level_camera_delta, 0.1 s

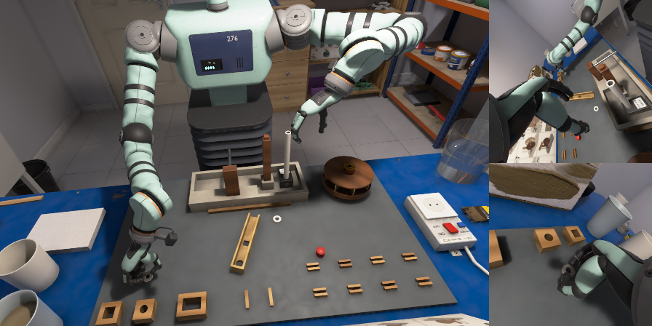R -281 618 303, 17 98 -8, -82 10 -56, 10, tips 15 23 90, 15 54 92, 5 37 57. L 131 382 537, -1 100 1, 92 0 40, 56, tips 13 -5 105, 18 -74 105, 4 -73 105. Base. Camera 650, -5 66 75, 100 7 0

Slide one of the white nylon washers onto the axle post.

R496497504499500499496t500502499i500497499m500500500 L496496506499500499500t500500500i500500500m500500500 B462478500
